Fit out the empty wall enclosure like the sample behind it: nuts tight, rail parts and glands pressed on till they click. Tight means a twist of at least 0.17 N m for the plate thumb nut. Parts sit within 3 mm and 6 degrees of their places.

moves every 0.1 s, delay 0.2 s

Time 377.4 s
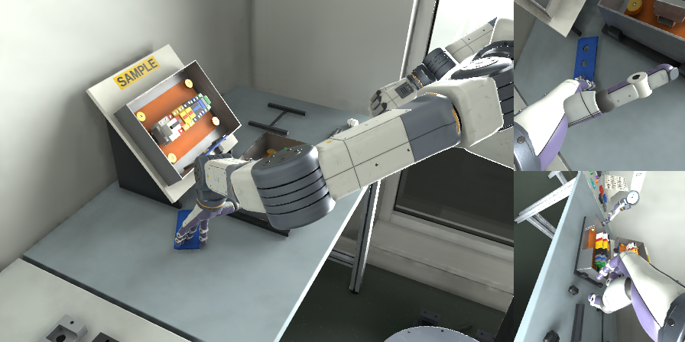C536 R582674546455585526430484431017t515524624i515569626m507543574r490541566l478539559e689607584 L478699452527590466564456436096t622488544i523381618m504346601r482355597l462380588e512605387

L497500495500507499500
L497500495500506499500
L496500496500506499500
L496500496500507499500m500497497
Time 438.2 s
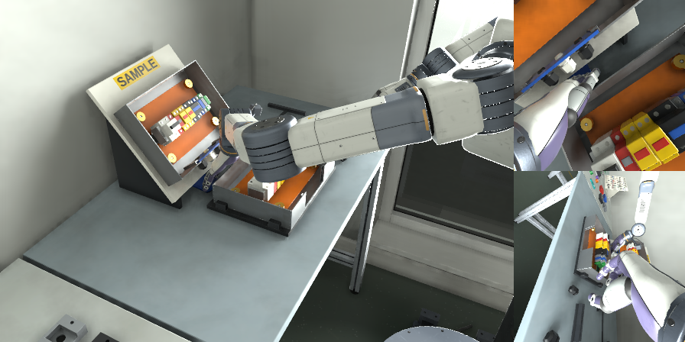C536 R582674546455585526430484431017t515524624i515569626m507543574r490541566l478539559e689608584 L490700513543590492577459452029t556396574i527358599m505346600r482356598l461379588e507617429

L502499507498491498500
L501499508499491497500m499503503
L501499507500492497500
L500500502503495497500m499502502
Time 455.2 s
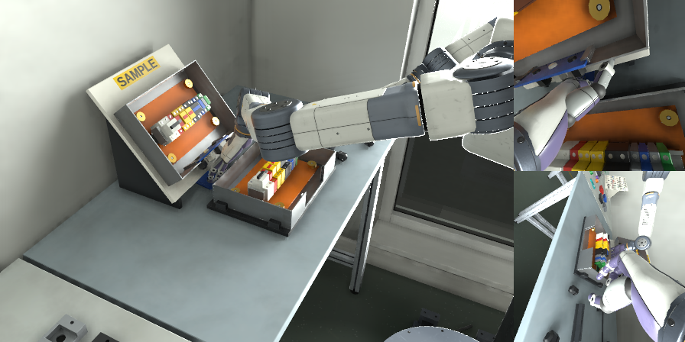C536 R582674546455585526430484431017t515524624i515569626m507543574r490541566l478539559e689607584 L494699527540592502591460490036t591415556i523380618m504347602r483357596l460378587e511618446

L500503501t504504499
L500503501500499500500t504504499
Lt504504499i500501501
Lt504504499i500502501
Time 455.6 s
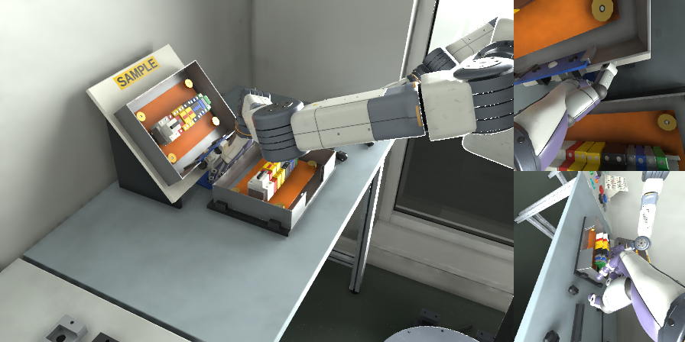C536 R582674546455585526430484431017t515524624i515569626m507543574r490541566l478539559e689607584 L494700528540592505592461493041t596419555i523380618m504347602r483357596l460378587e511618446

Lt502503499i500501500
Li501498499
Lt501501498
L502502500500501499500t501502499i501497498
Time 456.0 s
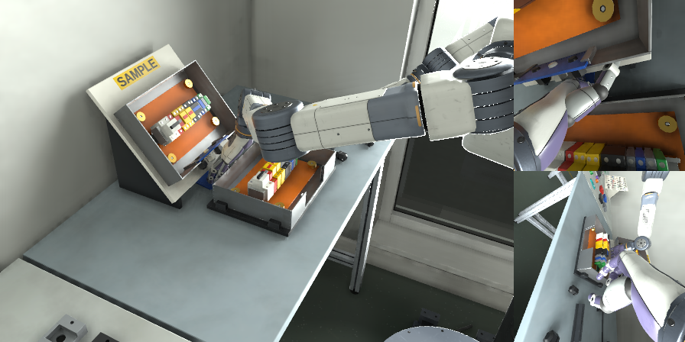C536 R582674546455585526430484431017t515524624i515569626m507543574r490541566l478539559e689607584 L493700528539592505592461493043t598423555i522383619m504347602r483357596l460378587e511619446

Lt502503499i501497498
L501502501t502503498i501497498
Lt505505498
Lt505506498
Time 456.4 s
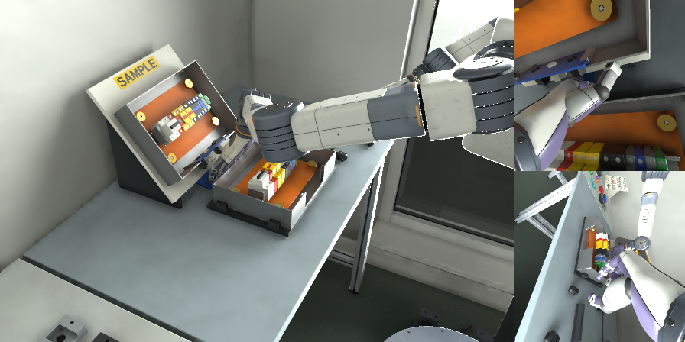C536 R582674546455585526430484431017t515524624i515569626m507543574r490541566l478539559e689607584 L494700528539592505592461493047t600426553i522381618m504347602r483357596l460378587e511619446

Lt504504498
Lt504503496
Lt504503496
L500501500501501498500t503503497
L499500499502501497500i501497498
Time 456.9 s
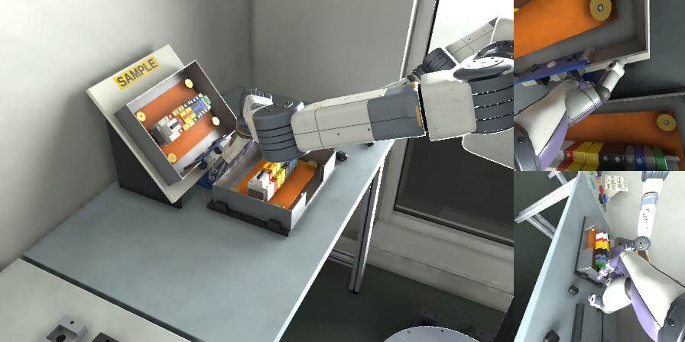C536 R582674546455585526430484431017t515524624i515569626m507543574r490541566l478539559e689607584 L494700528539592504592461493052t605430553i523380618m504347602r483357596l461378586e511619446

L499500498503501496500e497497493
L499500498504502497500t501501497
L499500497503503497500t500501497i502497498
L499500497501504498500t500501497
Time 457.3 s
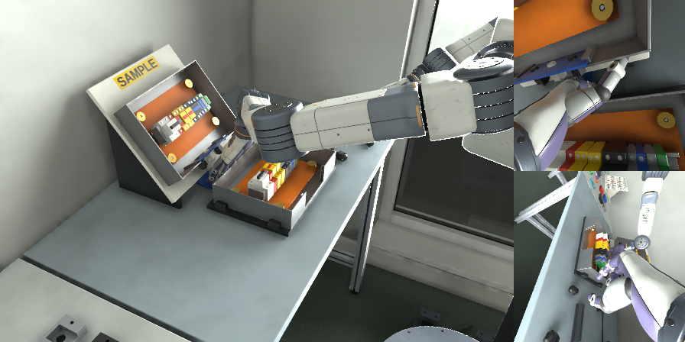C536 R582674546455585526430484431017t515524624i515569626m507543574r490541566l478539559e689608584 L494700528542591506591459490055t606433553i523379617m504347602r483357596l461378586e511618445

L499500497500504498500
L500500497500504499500t501502498
L500500496500505499500t502503498
L500501496499505499500t503504497
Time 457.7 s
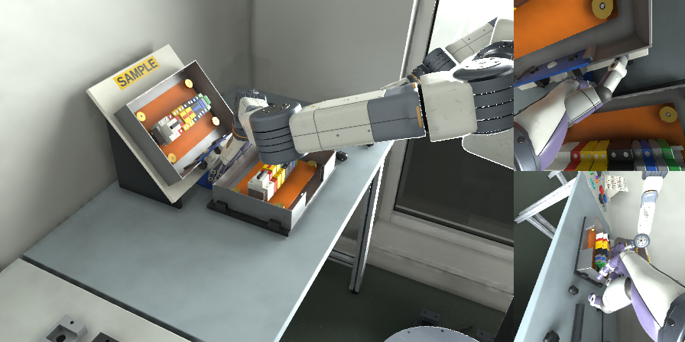C536 R582674546455585526430484431017t515524624i515569626m507543574r490541566l478539559e689608584 L494699526543590504589458484056t606434551i524379617m504347602r483357596l461378586e510618443

L500500496499505499500t504505496i501497498
L500500496498505499500t505506496
L499500496498506499500t504506497
L499500496498506499500t503505498i501497498
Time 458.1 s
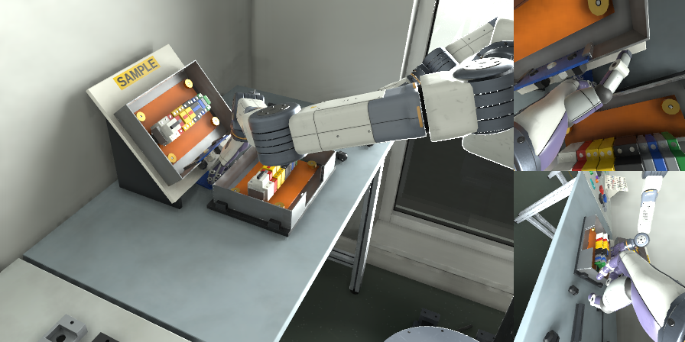C536 R582674546455585526430484431017t515524624i515569626m507543574r490541566l478539559e689608584 L494699525544590500588457479061t609439547i525379617m504347602r483357596l461378586e509617442

L499500496498505499500t502504499
L499501496499505499500t502504498
Li500498499
L500501499499501500500t502503498i501498498
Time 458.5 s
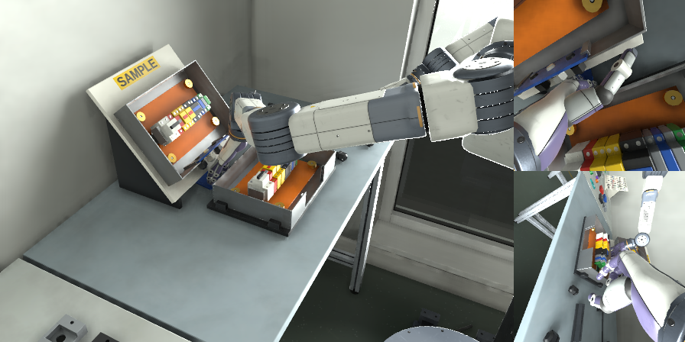C536 R582674546455585526430484431017t515524624i515569626m507543574r490541566l478539559e689608584 L493699523545589494585456473068t613445545i527378616m504347602r483357596l461378586e509617441

Lt501504498
Lt501502498i501498499
L500501500500500499500t501503498i501498499
L499500498502501498500t502504498
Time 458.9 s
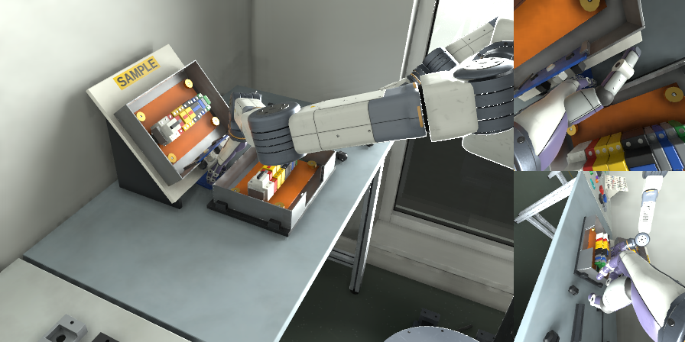C536 R582674546455585526430484431017t515524624i515569626m507543574r490541566l478539559e689608584 L493699522544589493585456471073t615449542i528376615m504347602r483357596l461378586e509617441

L499499497504501498500i501499499
L498499496504502498500t501504499i501499499
L498498496505502498500t501503499
L498498496505502498500t501503499
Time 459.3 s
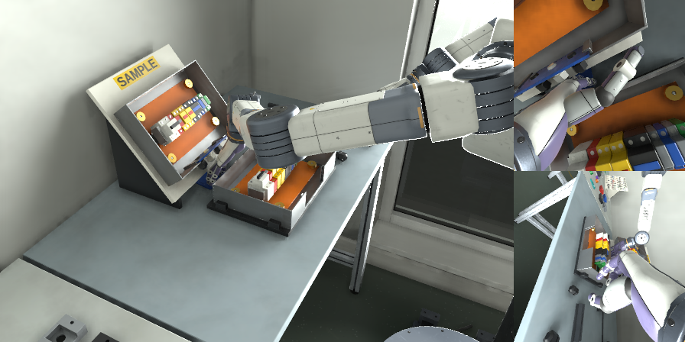C536 R582674546455585526430484431017t515524624i515569626m507543574r490541566l478539559e689608584 L493699521546589495583455468078t617454540i529374613m504347602r483357596l461378586e509617438

L499499496504502498500t501504498
L500500499501501498500
L500501500498500499500t501503498
L501501502496501499500t501504498
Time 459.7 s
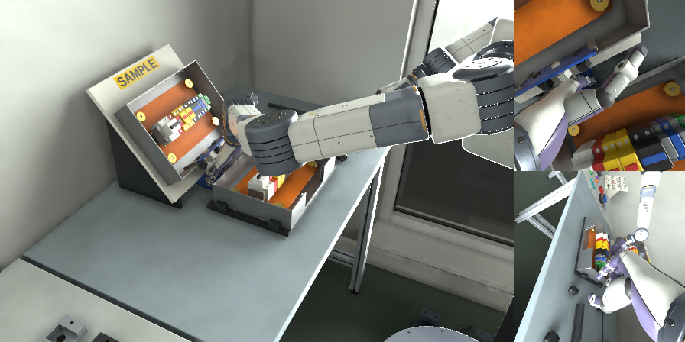C536 R582674546455585526430484431017t515524624i515569626m507543574r490541566l478539559e689608584 L492698520548588499581455463082t618457538i529374613m504347602r483357596l461378586e508618435

L500502501496501499500t501504499
L500502501496500499500
L501502501496500499500
Lt500500499
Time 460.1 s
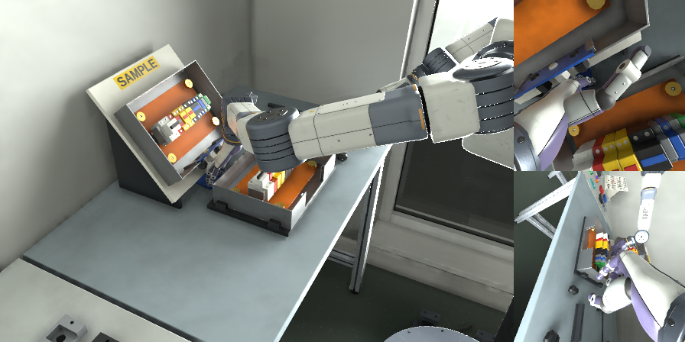C536 R582674546455585526430484431017t515524624i515569626m507543574r490541566l478539559e689608584 L492698520549587495581452465087t619462537i529374613m504346601r483357596l461378586e509618437

L500503500i500499500
Li501499499
Li501499499
Lt500503505i501499499
L500503498502500498500
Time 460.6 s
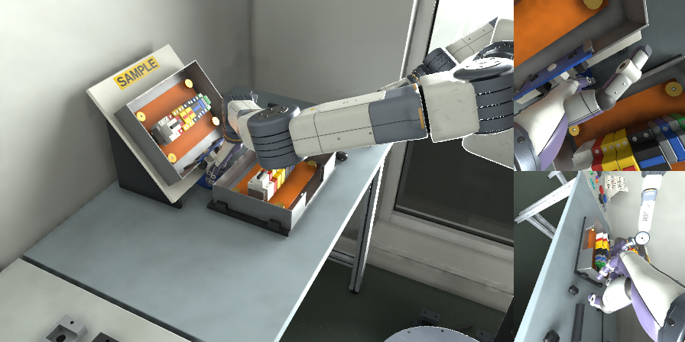C536 R582674546455585526430484431017t515524624i515569626m507543574r490541566l478539559e689608584 L493698521549587493581452466087t619462536i530373613m504346601r483357596l461378586e509617439

L499503497506500497500
L499503497507499496500t500499500
L499503496507499496500t500499499
L499504497508499496500t500499500
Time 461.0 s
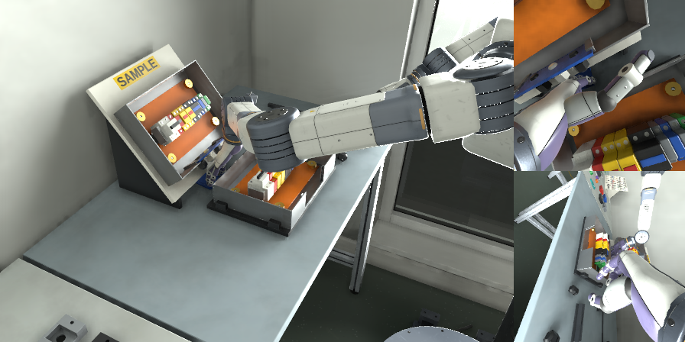C536 R582674546455585526430484431017t515524624i515569626m507543574r490541566l478539559e689608584 L492698520549587496581453464091t619465541i530372612m504346601r483357596l461378586e509618437

L499504497507499496500r499500500
L500504498504500496500t500501501
Lm500499499r499501501
L500504499500500497500
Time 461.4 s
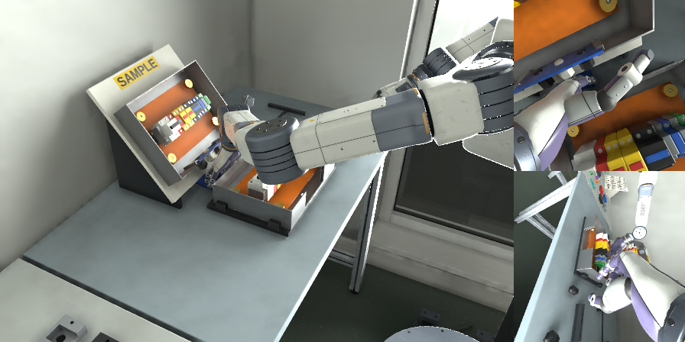C536 R582674546455585526430484431017t515524624i515569626m507543574r490541566l478539559e689608584 L492698520552585507580455460089t619464540i530372612m504347601r484356595l461378586e508620430

Lm500500501
hold
L501503498499502497500
L502502497499504495500m500501500
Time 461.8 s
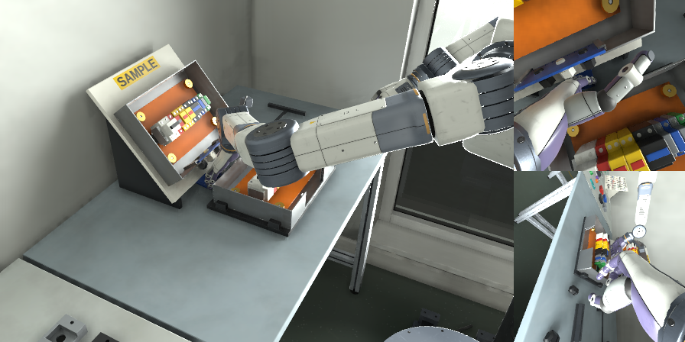C536 R582674546455585526430484431017t515524624i515569626m507543574r490541566l478539559e689608584 L492698520552585508580455460091t619465541i530372612m504346601r483356595l461378586e508620430

L502501496498505495500r499501501
L503501496498506495500
L503502496498506495500m500500499r499501500
L503502495499506496500r500501500
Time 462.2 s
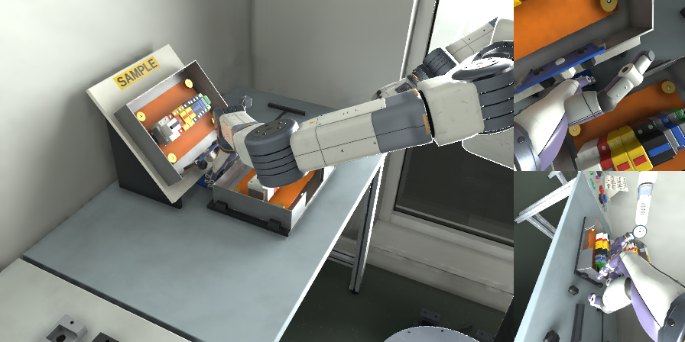C536 R582674546455585526430484431017t515524624i515569626m507543574r490541566l478539559e689608584 L492698518554584505577453457091t619465541i530372612m504346602r483356594l461378586e508619430

L502503495499506497500e500499502
L502503496499506497500m500501501r500499499e500498504
L502502496498506496500
L502502496498506496500r499499498
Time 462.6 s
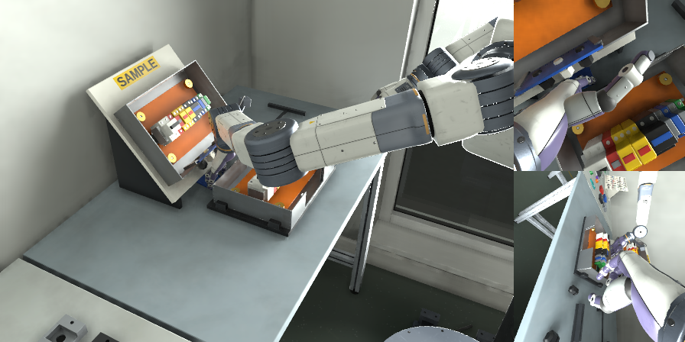C536 R582674546455585526430484431017t515524624i515569626m507543574r490541566l478539559e689608584 L492697517557582500572450451091t619465541i530372612m504346601r483356594l461378586e508619430

L501502496498506497500r499500499
L502502496499506497500m500501501
L502502496499506497500
L502502496498506497500
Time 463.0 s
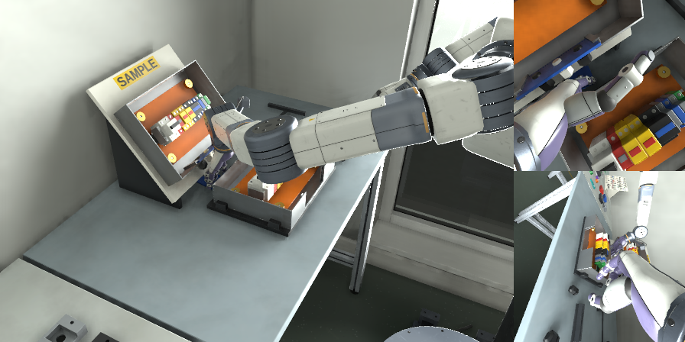C536 R582674546455585526430484431017t515524624i515569626m507543574r490541566l478539559e689607584 L492697515558582494567449447091t619465541i530372612m504345601r483356592l461378586e508618431

L502502497498506497500
L501502497498507497500
L501502496498507497500
L501502496498506496500
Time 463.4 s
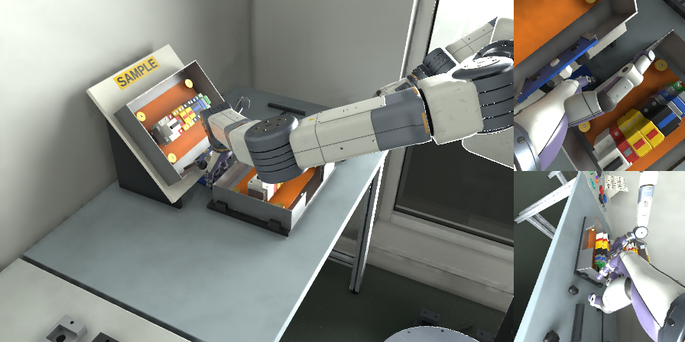C536 R582674546455585526430484431017t515524624i515569626m507543574r490541566l478539559e689607584 L492696514558581489562448442091t619465541i530372612m503345601r482356592l461378586e508619431

L502502496498506496500
L502503497499506497500
L502503498
hold
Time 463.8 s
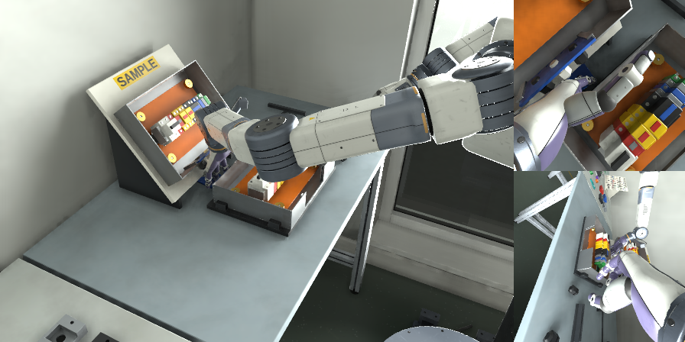C536 R582674546455585526430484431017t515524624i515569626m507543574r490541566l478539559e689607584 L491696512558580484556446437091t619465541i530372612m503345600r482356592l461378586e508619433

L503503499
Lr500500499
L503503499498501498500
L504503500498500500500
L505504502498498503500
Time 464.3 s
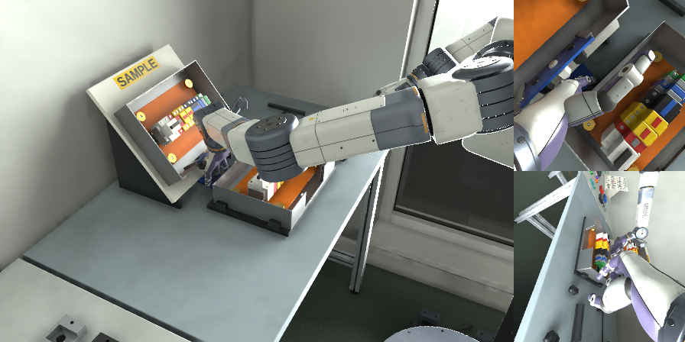C536 R582674546455585526430484431017t515524624i515569626m507543574r490541566l478539559e689607584 L491696512558580483555446436091t619465541i530372612m503345600r482356591l461378586e509619433

L505504503498497504500
L505503503498496504500
L504503503498496504500
L503503503499496505500
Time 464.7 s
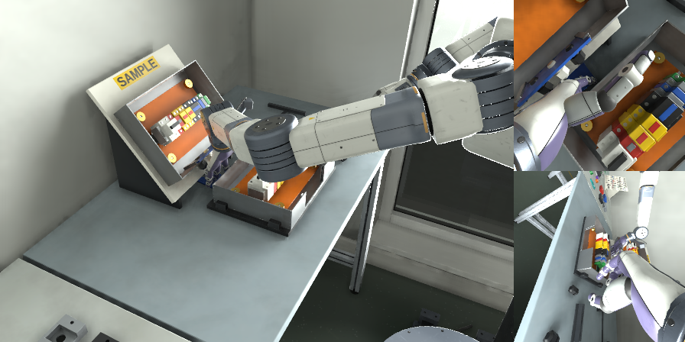C536 R582674546455585526430484431017t515524624i515569626m507543574r490541566l478539559e689607584 L492697513553583484561449439090t619465541i530372612m503346602r482356591l461378586e508618432

L503503503499496504500
L502502503499495504500
L501502504500495504500
L501503504500495504500
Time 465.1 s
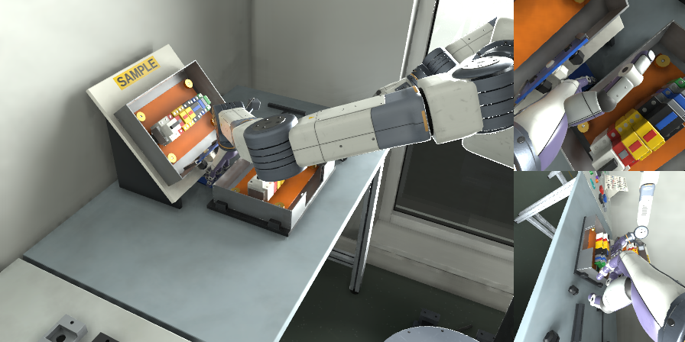C536 R582674546455585526430484431017t515524624i515569626m507543574r490541566l478539559e689607584 L493698514548587487569454444090t619465541i530372612m505348604r482356591l461378586e508618431

L500503503499494504500
L500503503499494504500
L499503503500494504500
L498504503501495504500e499498501
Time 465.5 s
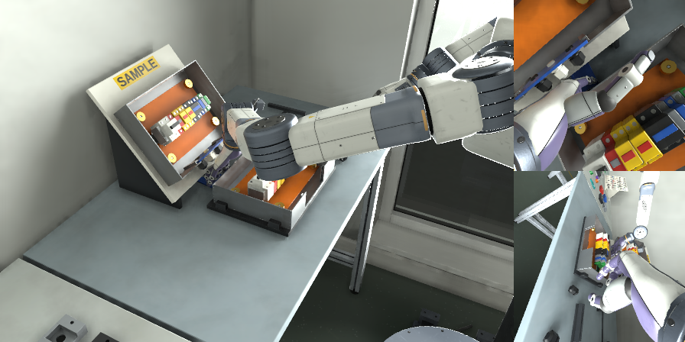C536 R582674546455585526430484431017t515524624i515569626m507543574r490541566l478539559e689607584 L493699516543590490576458450089t619465541i530372612m505349606r482356591l461378586e508618432

L497505503502495504500
L496504503502495504500r500500499
L497503502501496503500
Lr499498497
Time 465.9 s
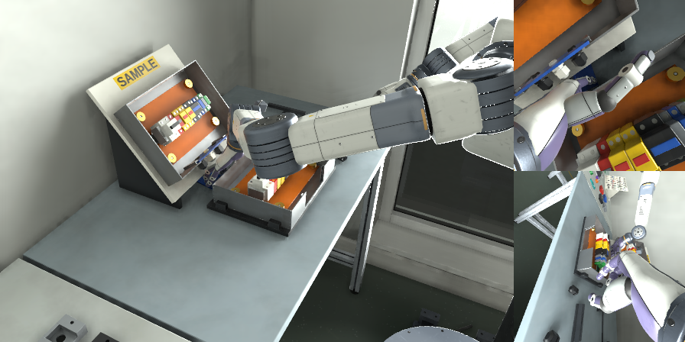C536 R582674546455585526430484431017t515524624i515569626m507543574r490541566l478539559e689608584 L492701518538592495582464455089t619465541i530372612m505350606r483357593l461378586e508618432

hold
Lm500497496r499498497
Lt497487507i497486487m499497497r499497503l500501500
Lt483463520i496487488m499497496r499498505
Lt461447528m499497496l500501500
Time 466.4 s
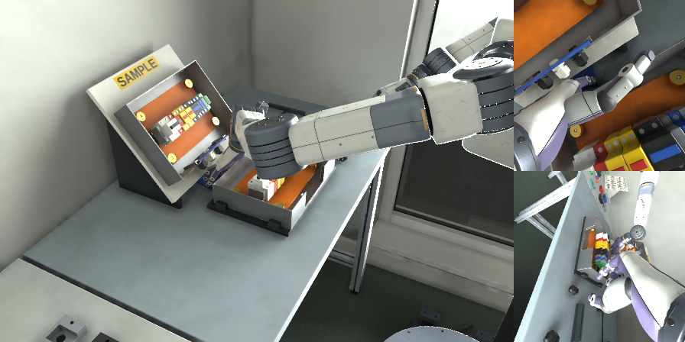C536 R582674546455585526430484431017t515524624i515569626m507543574r490541566l478539559e689608584 L492701518537593496583465456089t619464541i530372611m505350606r483357593l461378587e508618432

Lt442446522i499495494m499497496r501502504l499497496
Lt453466513i500497496m499497495r500500501
Lt473484504m499496494
Lt490496502
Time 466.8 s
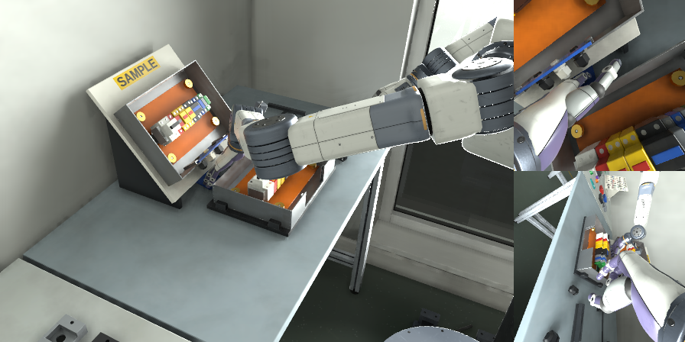C536 R582674546455585526430484431017t515524624i515569626m507543574r490541566l478539559e689608584 L491701518537593496583465457043t584412569i527359599m505349605r482356598l461381590e508618432

Lt496499501m499496494
Lm499497493
Lm500496493
Lm500497494
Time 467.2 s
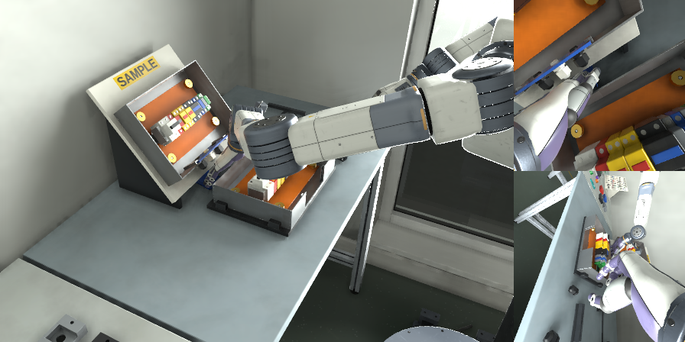C536 R582674546455585526430484431017t515524624i515569626m507543574r490541566l478539559e689608584 L491701518537593496583465457029t557396574i527357597m504348604r482355598l461379588e508618432

L499499500501500499500
L498498501502499497500m501496495
L498498501503498496500
L498499501504497495500r500500499
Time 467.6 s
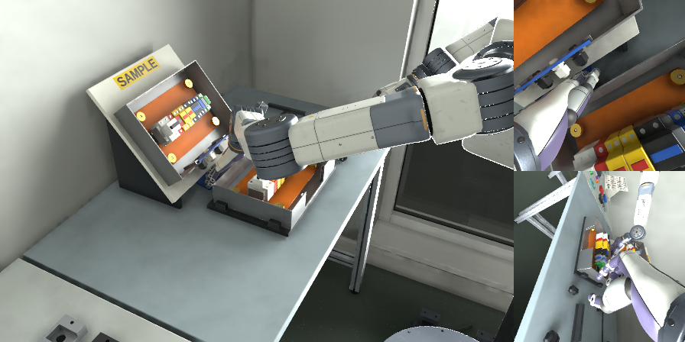C536 R582674546455585526430484431017t515524624i515569626m507543574r490541566l478539559e689608584 L492701518538592497583464457030t556396574i527357597m504346599r482355597l461379588e508618431

L498499501504497494500m500498497
L498499500504498494500m500498498r501501501
L498500500503498494500m500499499
L498501500503498494500m500499500
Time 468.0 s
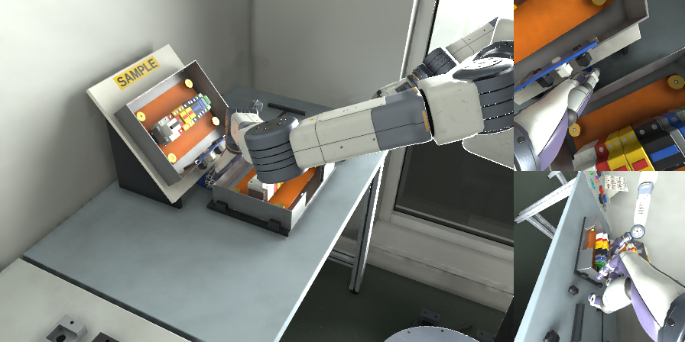C536 R582674546455585526430484431017t515524624i515569626m507543574r490541566l478539559e689608584 L492700518545589503582461458031t556396574i527357597m505344598r482354595l461379588e508619430

L499501500503499494500m499501502r500502503
L500501498502501494500m499502503
L501502496500504495500m499504505r499504504
L501502495499505495500m500502503
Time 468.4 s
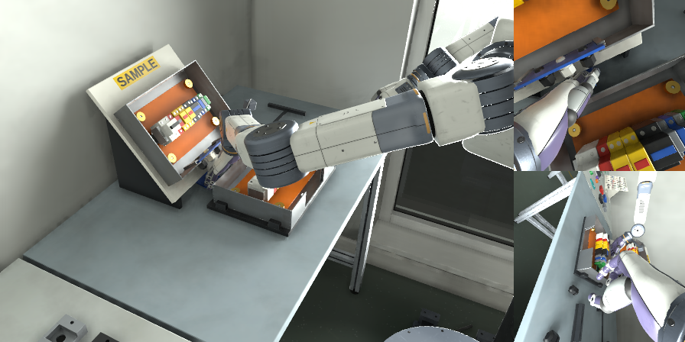C536 R582674546455585526430484431017t515524624i515569626m507543574r490541566l478539559e689608584 L492699518549587508580458458031t556396574i527357597m505344598r483353595l461379588e508619428

L502502496499506495500r499504505
L503502496499506495500m500501501r499504505
L503502496499505495500l500501501
L503503497m500502502r499506506l500498497
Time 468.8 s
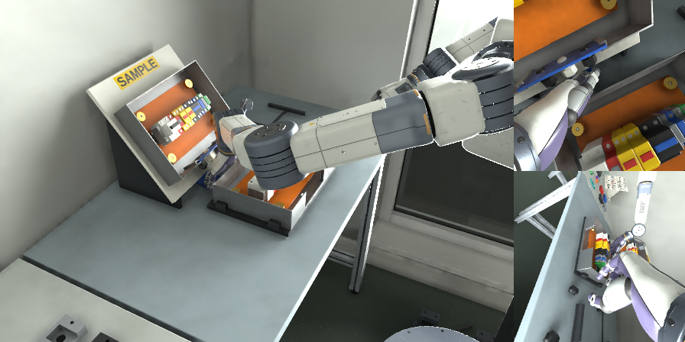C536 R582674546455585526430484431017t515524624i515569626m507543574r490541566l478539559e689608584 L491698517553585504575455452030t556396574i527357597m504345601r482353594l460379588e508619428

Lr499506507
Lm500502502r499506507
Lr499506507
L503504499498501497500r499507508
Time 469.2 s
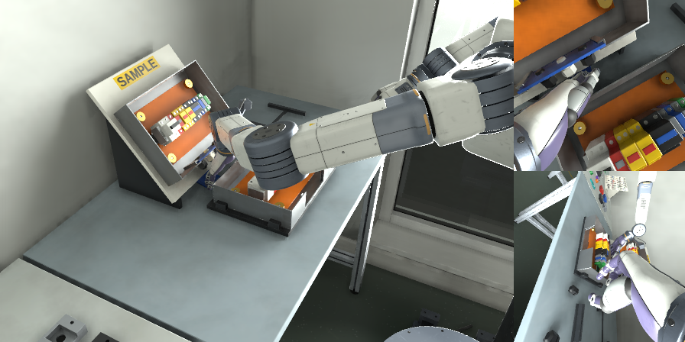C536 R582674546455585526430484431017t515524624i515569626m507543574r490541566l478539559e689608584 L491698516555584503573454450030t556396574i527357597m504346601r483353595l461380588e508619427

L503504497498503497500
L503504496499505496500r499507508
L503505495499506496500l499498497
L503505495499506496500r499506507
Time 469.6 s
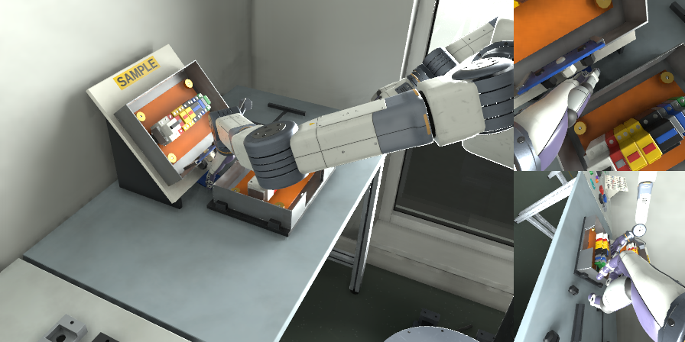C536 R582674546455585526430484431017t515524624i515569626m507543574r490541566l478539559e689608584 L491697516554584501572454448029t556396574i527357597m505347602r483354597l461379588e508619427

L503505495499506496500r499506506
L503505495499506496500r499505505
L503505495498507496500
L502505495498507496500r500507507
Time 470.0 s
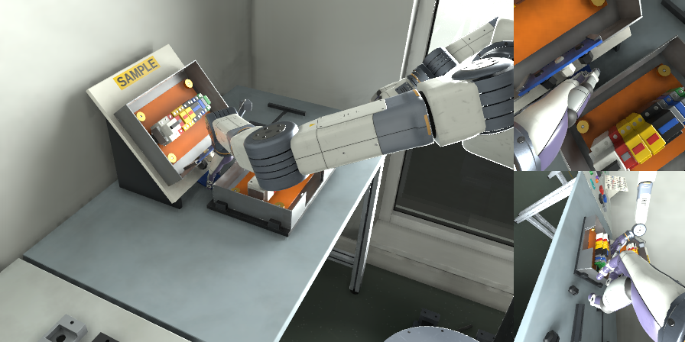C536 R582674546455585526430484431017t515524624i515569626m507543574r490541566l478539559e689608584 L491697514555583498568454443029t556396574i527357597m505347602r482354597l461380588e508619427

L502505496498506496500m499502503
L503505496498506496500
L503505496498507495500r501507507
L503505496499506495500m500501502
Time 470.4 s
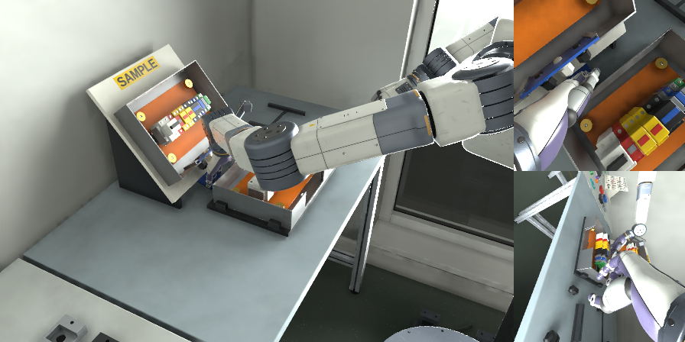C536 R582674546455585526430484431017t515524624i515569626m507543574r490541566l478539559e689608584 L491697512555583492563453437030t556396574i527357597m504346601r481355597l461380588e508620427

Lm500502502
L504506498498502496500m500503503r501506507
Lm500506506
Lm500501500r500505505
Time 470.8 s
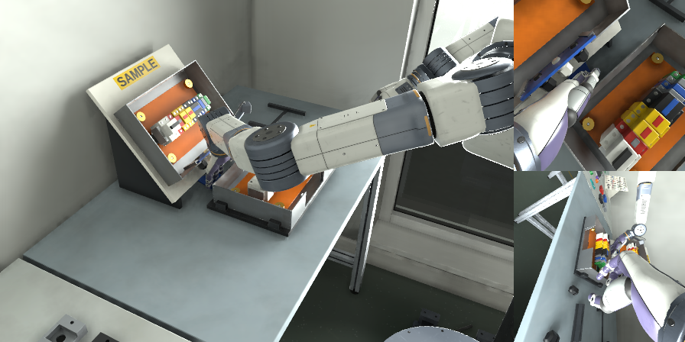C536 R582674546455585526430484431017t515524624i515569626m507543574r490541566l478539559e689608584 L491697511555583490559453434029t556396574i527357597m504346602r482356598l461380588e508620427

Lm500500498r500505505
Lm500499497
L504506499496500497500m499499497r499503503
L505505502494498500500m499499497e500496508
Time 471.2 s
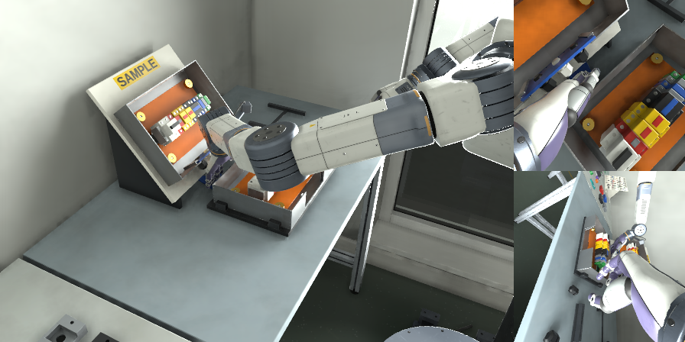C536 R582674546455585526430484431017t515524624i515569626m507543574r490541566l478539559e689608584 L491697511555583490558453433028t556396574i527357597m505349605r483358600l461379588e508620427

L506504504493496503500m499499496e498493510
L505503505493495503500r499502502
L503502505495495503500m499499496
L502502504497495503500m500499499r498501501
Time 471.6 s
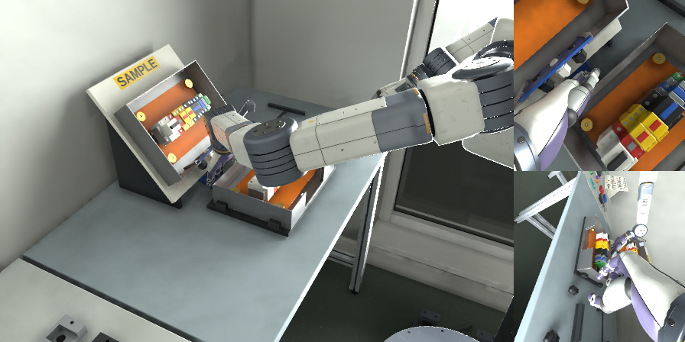C536 R582674546455585526430484431017t515524624i515569626m507543574r490541566l478539559e689607584 L492697512551585488562453438029t556396574i527357597m505347603r483358601l460379588e508618429

L501502503498495504500m500501503r498501500
L501502503499494504500
L500502504500494504500m500500501r499499498
L500503504500494504500r500497497
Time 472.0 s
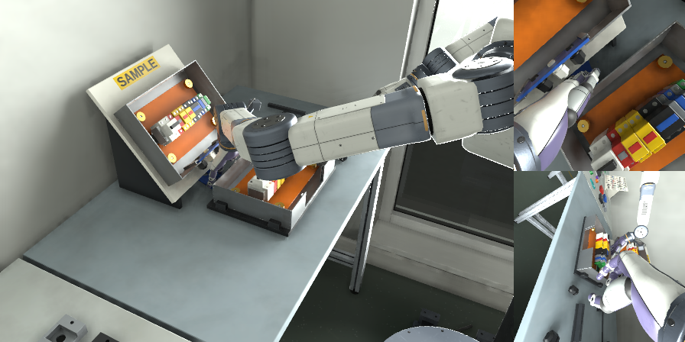C536 R582674546455585526430484431017t515524624i515569626m507543574r490541566l478539559e689607584 L492698514547587487570454445029t556396574i527357597m504347601r482359601l460379588e507617431

L500503505500493504500m500499499r501497498
L500503505500492504500m500499499r501498498
L499504505501492504500r501499499
L499504506501492504500
